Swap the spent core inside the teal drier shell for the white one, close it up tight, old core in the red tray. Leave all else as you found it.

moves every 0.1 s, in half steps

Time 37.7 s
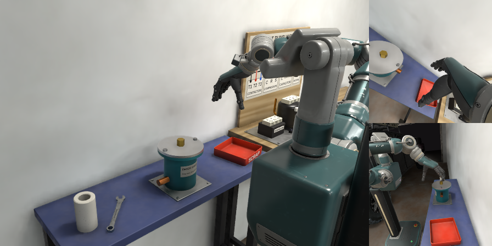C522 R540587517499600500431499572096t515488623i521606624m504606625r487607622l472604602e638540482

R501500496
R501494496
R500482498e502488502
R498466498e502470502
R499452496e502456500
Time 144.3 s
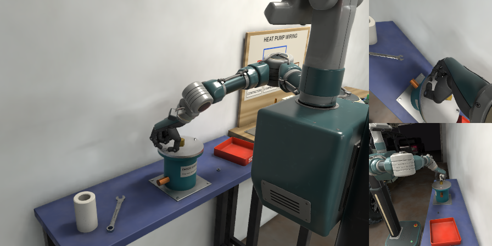C522 R487618484500600500420501560011t517529606i518565608m506544574r490541566l478539559e576557514

R498502498502620498500e391500468
R501504496502622498500
R501502496502590498500
R503502494500544498500e464502483
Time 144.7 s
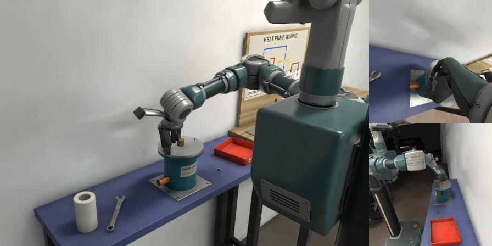C522 R486619483499600500484500599011t517529606i518565608m506544574r490541566l478539559e557559508

hold
R502498498500502498500
hold
hold
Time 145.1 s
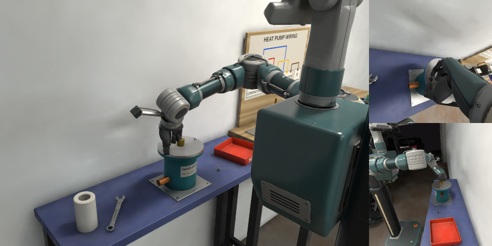C522 R487619484500600500489500599011t517529606i518565608m506544574r490541566l478539559e556558507

R501500496
Rt500501500i500499500
Rt500505500i500495500
hold
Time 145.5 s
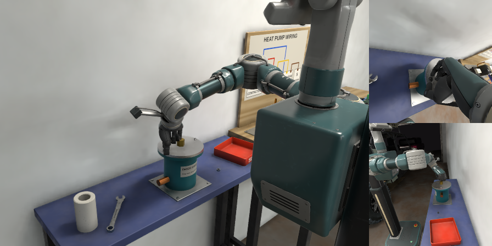C522 R487619483500600500489500599009t517530606i518564608m506544574r490541566l478539559e556558507

Ri501495500
Rt500502500i501495500
Ri500499500
R498500498t500502500i500501500
Rt500499499i500498499
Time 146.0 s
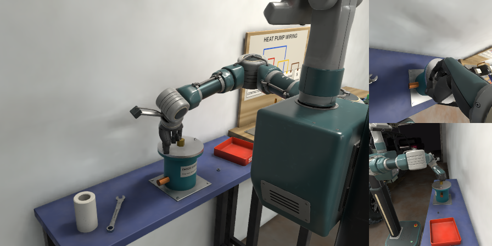C522 R487619484500600500489500599003t517534607i518560608m506544574r490541566l478539559e556558507

Rt501502498i501494497m500500499r500500499l501500499
Rt501506497i501491496m500500497r500500497l501500497
R501498496500498500500t501508496i502490495
R502498496500476500500m500500497r500500497l501500497
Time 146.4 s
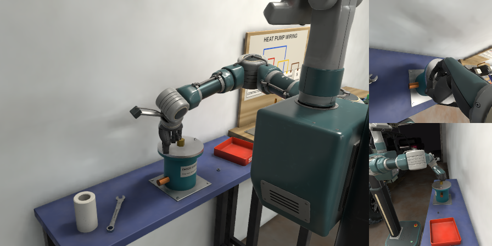C522 R487619484500600500488500599002t518535606i519559608m506544571r490540563l479539557e556558507

R502498498500444500500i502490495m500500497r500500497
R502500498500412500500m500500497l500500498
R500500498500392500500t500508496m500500497r500500497l500500498e598496535
R500500498498382502500
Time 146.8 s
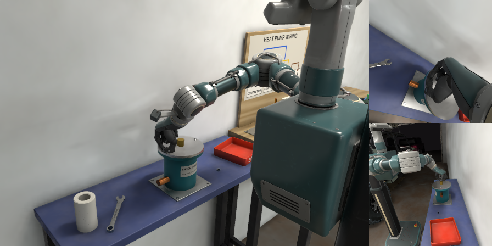C522 R487619484501600500433500574002t519535606i519558608m506544567r491540560l479539554e569557512

R498500498498382502500m500500497r500501497l500501498
R498500498500390502500e583494515
R498500498500402502500m500500497r499501498l500501498
R498500498500412502500
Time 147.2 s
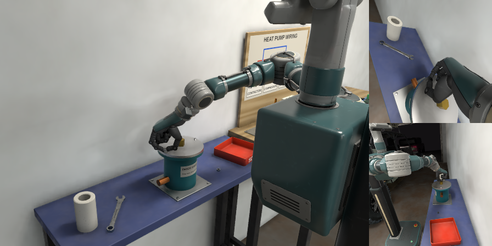C522 R486619484501600500401501510002t518535606i519558608m506544564r490541557l479540552e584556515

R498500500500418502500
R498500500499422504500m500501499r500501499l500501499
R496500499500422502500e498542504
R496500498500418500500e479574503
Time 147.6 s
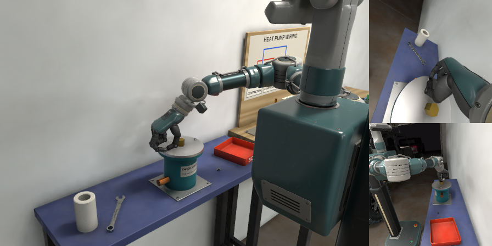C522 R486618484500600501410500457002t519534606i519558608m506545563r490542556l478541551e586560516

R496500498500408500500e462584497
R496502498498400500500
R497502496498390500500
R497502494498382500500
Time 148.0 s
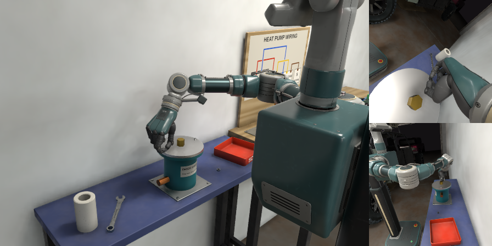C522 R486618483500600501459500409002t519534606i519558608m506545563r490542556l478541551e576573514

R499502494498378500500e393508466
R499500494498392500500e400484465
R499500494500434498500
R499500496500474498500
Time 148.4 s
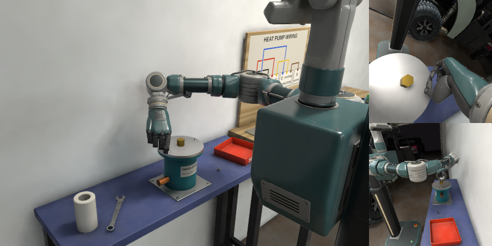C522 R486618483499600500518500402003t519534606i519558608m506545563r490542556l478541551e559572509

hold
hold
R501500496502504500500t498508496i501492495r500501500
R502498498502510500500t499503498i500496498
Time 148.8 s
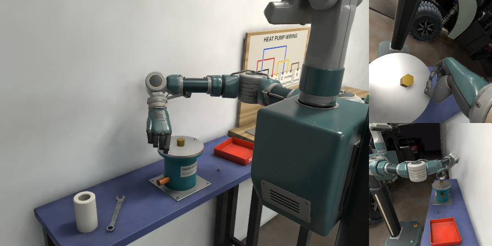C522 R486618483499600500518500402003t519534606i518558608m506545563r490543556l478541551e558572509

R500498498500536498500t501500500i501500500r500499500
R500496498500564498500t501499500i501501500r500499500
R502496500500592498500t500498500i500502500e581496528
R502496500502608500500t500497500i499503500
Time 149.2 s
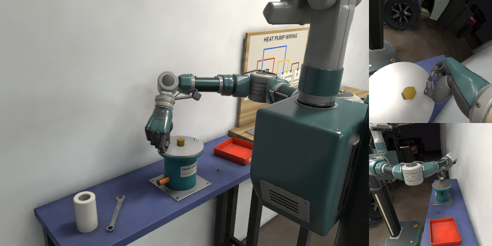C522 R486618483500600500471500404005t519532606i519560608m506545563r490542556l478541551e568572512

R502496500502616500500t500495501i499504500
R500496498500614500500t499497500i499506499m500499505r500500503l500499501e583462517
R500496498500602502500i500504500m500499506r500499504l501498505
R501496496500590502500t499500500i500502500m500500506r500499507l500499504e542448503
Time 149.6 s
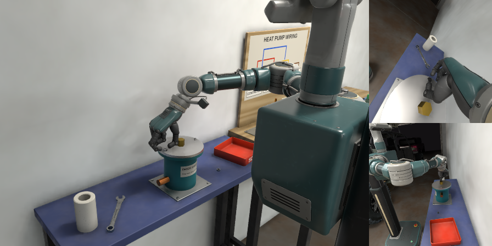C522 R486617484500600501414500449011t518529606i518565608m506544568r490541560l479540554e584565516

R501500496500582500500m500500506l500499503
R501498496500580500500m500499505r500499504l500501503e506454497
R502500496500580500500r500500502l500500503
R502500496500580500500m500500502r500500502e484476496
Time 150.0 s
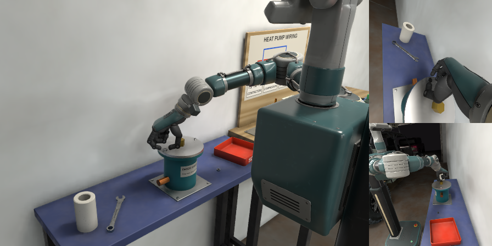C522 R486618484500600500400500503011t518529606i518565608m506543573r490540565l478540558e587557516

R500502498500588498500
R498500498500598498500l501500501
R499500496500608498500e423494486
R501502496502616498500
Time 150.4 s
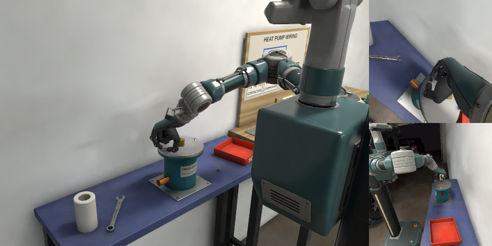C522 R487618484500600499424501565011t518529606i518565608m506544574r490540566l479540559e577555514

R501502496502620498500l500499501e393496468
R501504496502622498500
R502502496502594498500
R502502496502548498500
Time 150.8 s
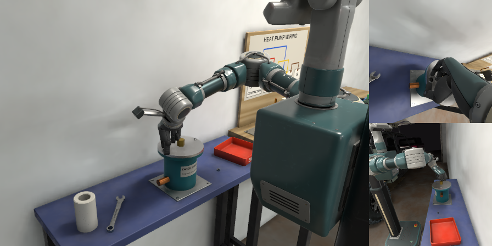C522 R487619484499600500485500599011t518529606i518565608m506544574r490540566l479539559e558556508

R502500496500514498500
hold
hold
Rt500503500i500497500
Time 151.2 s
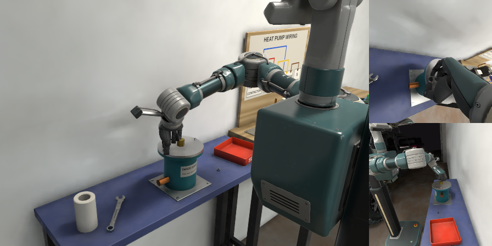C522 R487619483500600500487500599011t518529606i518565608m506544574r490540566l479539559e556556507

R500500498t499505500i500495500
Ri500495500
Rt500503500i501495500
Ri500495500
Rt500502500i500499500
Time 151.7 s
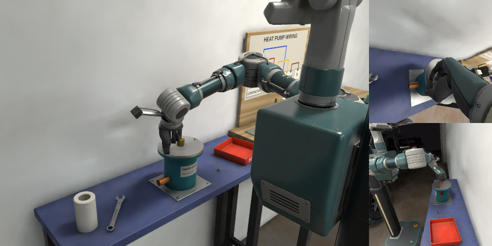C522 R487619484500600500487500599003t517534607i518559609m506544574r490540566l479539559e556556507

Rt500499499i500498498
Rt500503497i501494496m500500497r500500498l500501498
Rt501506496i502491495r500500497l501500497
Rt501507497m500500497l501501497
R501498496500492500500t501508497i502490496m500500497r500500497l501501497
R501498496500466500500m500500497r500500497e527492511
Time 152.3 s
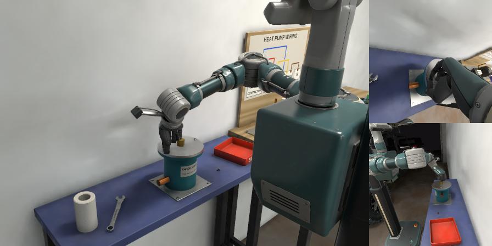C522 R487619484500600500485500599002t518535606i519558608m506544570r490540563l479540556e557556507

R502500498500434500500m500500497r500500497l500500498
R502500498500406500500i501490494m500500497r500500497l500500498e583492531
R500500498500388500500m500500497l500500498
R500500498500382502500m500500497r500501497l500501498e605504528
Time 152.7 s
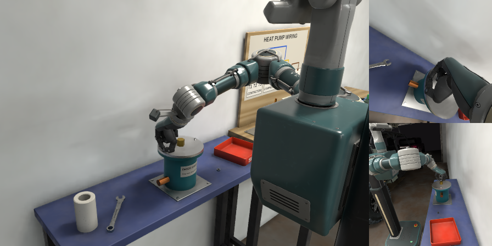C522 R487618484501600500434501575002t518534606i518558608m507544566r491540559l479540553e571555512

R498500498500384502500e594500520
R498500498500396502500m500501498l500501499e567488509
R498500498500410502500m500501498r499501499l500501499
R498500498498418502500
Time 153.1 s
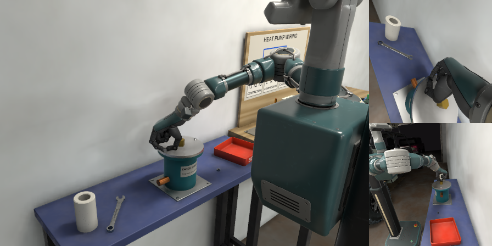C522 R486618484501600501401501513002t518534606i518558608m507545563r490541557l478542551e585553515

R498500498500422502500
R498500500500424502500r500501499
R496500498500424502500e493554505
R496502498500416502500e481588506
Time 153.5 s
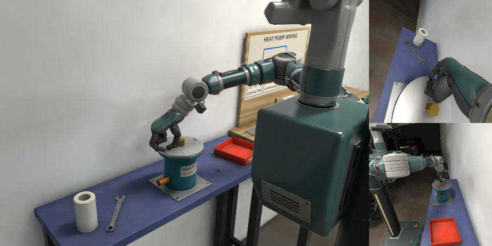C522 R486618484500600501408501461002t518534606i518558608m507545563r490542556l478542551e586558516

R498502498500406500500
R498502498500398500500
R499502496500388500500
R499502494498382500500e401524473
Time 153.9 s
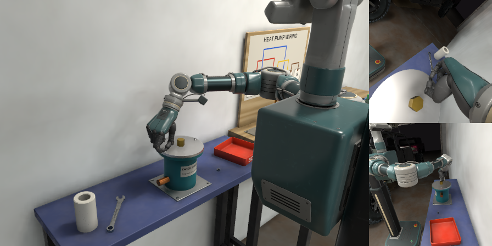C522 R486618483499600501454500411002t519534606i518558608m507545563r490543556l478542551e575571514

R499502494498378500500
R499502494500398500500
R499502496500442498500
hold
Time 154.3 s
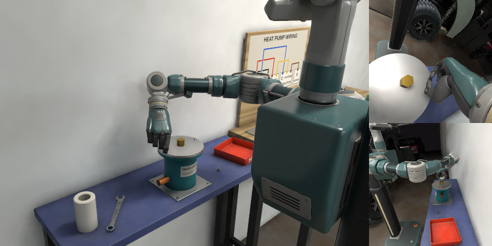C522 R486618483499600499518499402002t519534606i518558608m507545563r490543556l478542551e559572508

R500502498
hold
Rt499507497i502492496
R500502498502502500500t500503499i501497499
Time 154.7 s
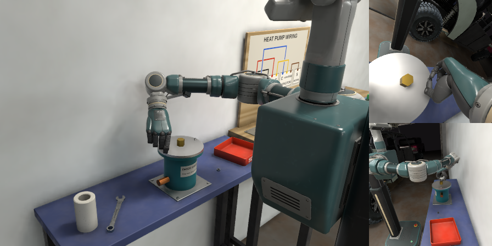C522 R486618483499600499519499402002t519534606i519558608m507545563r490543556l478542551e558572508

R502500498502508500500t500499500i500501500
R502500498502532498500
R502498500500560498500t500498500i499502500
R502496500500584498500t500497501i499503500e575500526
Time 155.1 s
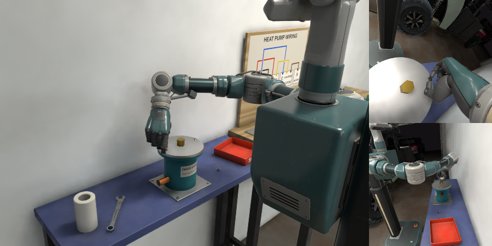C522 R486618483500600500491500400005t519532606i518560608m507545563r490543556l478542551e563573511

R502494500500598500500t500494501i499506500m500500501r500500501l500500501
R500494500502604500500t499497500i499506499m500499505r500500503l501498503e590484524
R500498498502606500500i500503500m500498507r500499503l500499503
R500498498500600502500m500499507r500498507l500498505
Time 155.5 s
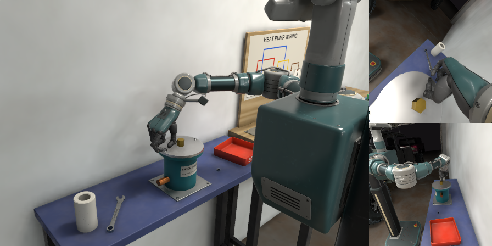C522 R486618484500600501428501430011t518528606i518565608m507543569r490542559l478541554e580570515

R501498496500594502500m500500506e551462509
R502498496500588500500r500500504l500500503
R501498496500586500500r500500502l501500502e520480503
R502500496500586500500m500500501r500500502
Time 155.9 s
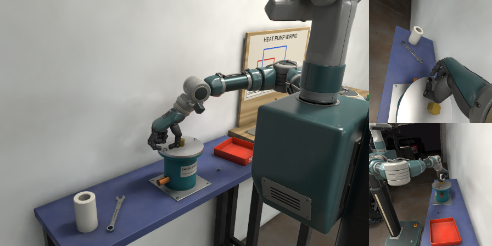C522 R486618484500600500401500484011t518528606i518565608m507543573r490541565l478540558e588564516

R502502496500592498500
R500498498500598498500l500500501
R498500498502604500500
R501502496502606500500
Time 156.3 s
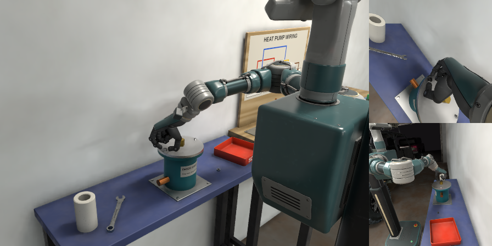C522 R487618484500600500413500549011t518528606i518565608m507543574r490540566l478539559e582564516

R501502496502608498500
R501502496502608498500e406528476
R501504496502608498500e399512467
R502504496501604496500
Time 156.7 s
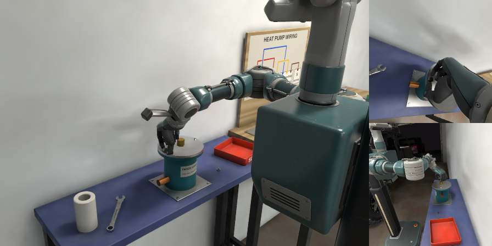C522 R487619484499600500469500595011t518528606i518565608m507543574r490540566l478539559e564568511

R502500498501572496500
R501500496500532498500
R502500498
hold
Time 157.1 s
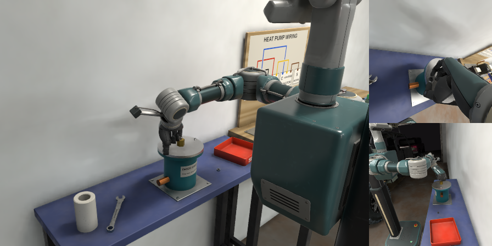C522 R487618484500600500491500600011t518528606i518565608m507543574r490540566l478539559e557568508

R501500496500500498500
R499500496t499505500i500495500
hold
Rt500504500i501494500
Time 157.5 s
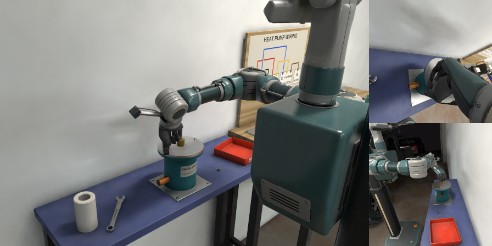C522 R487619484500600500491500600005t517533606i518561608m507543574r490540566l478539559e556568508

Ri501494500
Rt500501500i500499499
hold
Rt500501499i500496498
Rt501504497i502492496m500500497r500500497l501500498
Rt501507496i502489495
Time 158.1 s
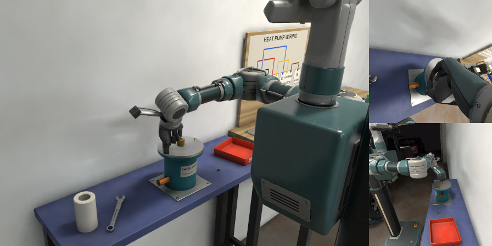C522 R487619484500600500491500600002t517534606i518559608m507543573r490541565l479539559e556568508

Rm500500497r500500497l501500497
R501498496500484500500t501508497i502489495m500500497r500500497
R502498498500450500500m500500497r500500497l500500498
R502500498500416500500m500500497r500500497l500500498e565418524
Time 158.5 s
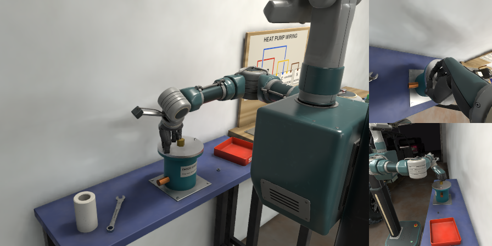C522 R487618484501600500478500597002t518534606i519558609m507543569r490540561l479540556e560568509

R500500498500394502500m500500497r500500497l500500498
R500498498498384502500
R498500498498382502500t501507496m500500497r500501497l500501498
R498500498500386502500
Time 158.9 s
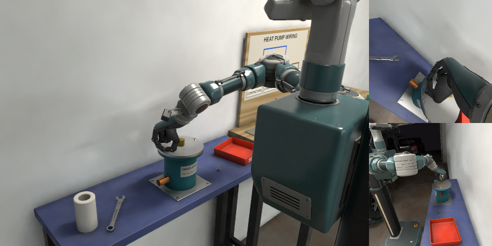C522 R487619484501600500417501556000t518535606i520557609m507543565r490540558l479540553e578559515

R498500498500396502500e563498508
R498500498500406502500m500501499r499501499l500501499
R498498498499414504500
R498498498499418504500
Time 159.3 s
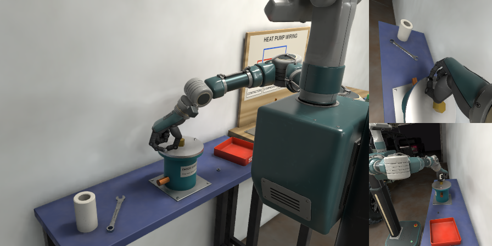C522 R486619484501600501400501492001t518535605i520557608m507544563r490542556l478541551e587559516

R498498498500420502500m500501499r500502499
R496500498500416502500
R496500498498408500500
R499500496498398500500e447592489
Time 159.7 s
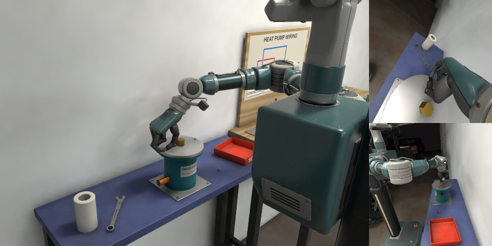C522 R486618484500600501421501439002t518535605i520557608m507545563r490543556l478541551e583565516

R499500496498390500500
R499502496498384502500
R499500494500378500500e391502468
R501500494500388500500e397482467
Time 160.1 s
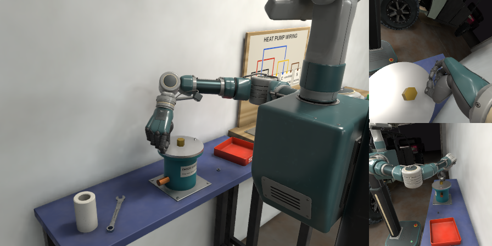C522 R486618483499600500488500401002t518535605i520557608m507545562r490543556l478541551e566575511

R501500496500428498500
hold
R500500498
hold
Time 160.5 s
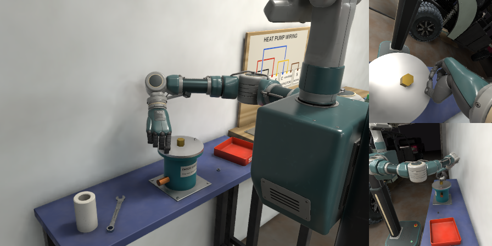C522 R486618483499600499519500402002t518535606i520557608m507545562r490543556l478541551e558573508

R500500498500500500500
hold
Rt501505498i500493496
R502498498500504500500t500501499i500498499
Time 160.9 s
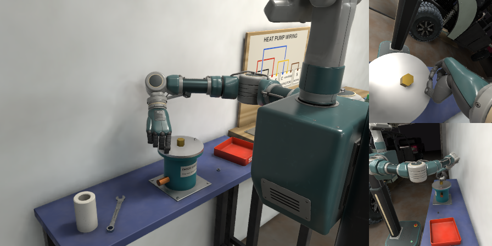C522 R486618483499600499519500402002t518535606i520557608m507545562r490543556l478541551e558573508

R502498498502512500500t500499500i500501500
R502496498502538498500t500498500
R500496498500566498500t500497500i500501499
R502496500500592500500t500497500i500502499e583500527
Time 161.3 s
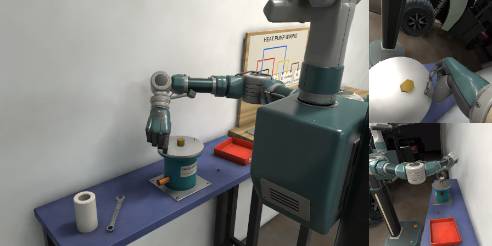C522 R486618483500600500495500400005t518532606i520559609m507545562r490543556l478541551e564573511

R502496500500606502500t500494500i500507499m500499502r500499502l500500502
R500496500502610502500t500497501i499507500m500499507r500498504e594482522
R500500498500608500500i498505500m500498507r500496505l501498505
R498496498500600500500i499501500m500499507r500499505l500499503e561464512
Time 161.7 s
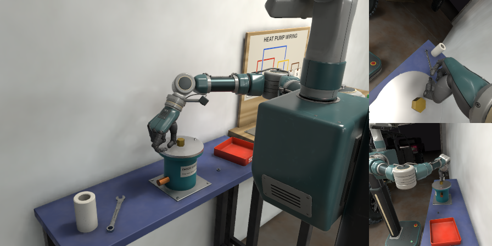C522 R486618484500600501429501429012t518528606i518566608m507544568r490541560l478541554e582570515

R501498496500592502500i499499500m500500505r500500504l501498503
R501498496500586500500r500501503l501499503
R502496496500584500500r500500502e512488502
R502500496500584500500m500500501r500500502l500500502
